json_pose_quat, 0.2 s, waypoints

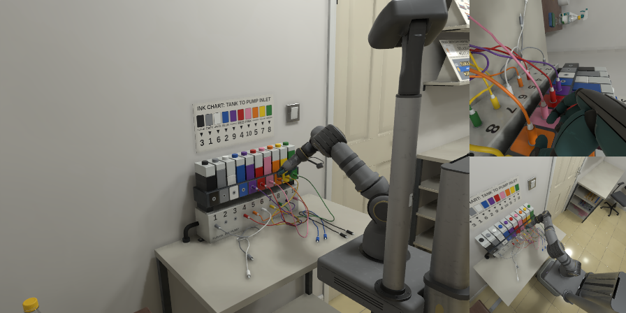R 580 -55 204, 63 -1 -77, 3 100 0, 11, tips 14 23 90, 14 56 91, 6 37 62. Base. Camera -467 935 696, 79 -56 -26, -59 -81 -5
{"arm": {"position": [0.580, -0.055, 0.204], "rotation": [0.336, 0.014, 0.942, -0.003], "gripper": 0.011, "thumb": [0.014, 0.023, 0.090], "index": [0.014, 0.056, 0.091], "middle": [0.006, 0.037, 0.062]}, "base": [0.000, 0.000, 0.000]}

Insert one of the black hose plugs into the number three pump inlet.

{"arm": {"position": [0.531, -0.072, 0.199], "rotation": [0.216, 0.017, 0.976, 0.000], "middle": [0.006, 0.037, 0.061]}}
